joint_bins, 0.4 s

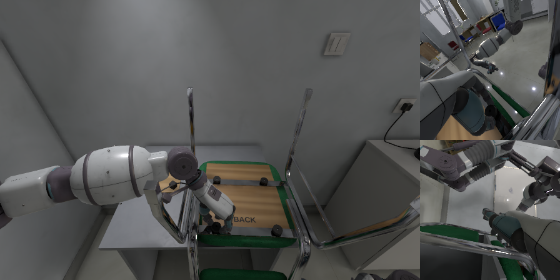R joints 10 22 23 97 111 -100 -153, 441 -319 696, 62 69 -37, -61 72 33, 0, tips 83 118 98, 33 101 130, 7 105 137. L joints 95 40 -84 114 95 -61 -44, 532 -20 839, -1 0 -100, 34 94 0, 11, tips 15 -36 152, 28 -79 154, 9 -55 87. Torso joints 429. Base. Head 0 35. Camera 227 0 1399, 81 0 -58, 0 -100 0

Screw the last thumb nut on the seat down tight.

128 128 128 128 128 128 128 0 128 128 128 128 128 128 128 128 128 128 128 128 128 128 128 128 0 125 123 129 132 131 128 128 128 128 128 128 128 128 128 128
